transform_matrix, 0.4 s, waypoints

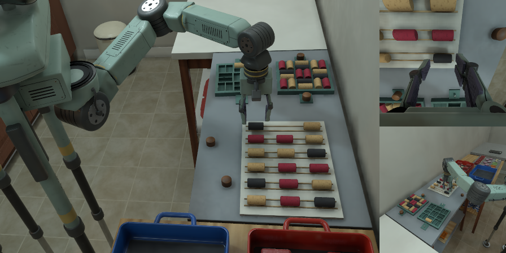R 693 -81 63, 0 0 -100, -93 36 0, 54. Base. Camera 372 -874 795, 12 74 -66, 96 -25 -11
matrix: -0.363 -0.932 0.002 0.693 -0.932 0.363 0.000 -0.081 -0.001 -0.002 -1.000 0.063; gripper: 0.054
base: 0.000 0.000 0.000

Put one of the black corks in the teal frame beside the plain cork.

matrix: -0.371 -0.929 0.002 0.693 -0.929 0.371 0.000 -0.080 -0.001 -0.002 -1.000 0.043
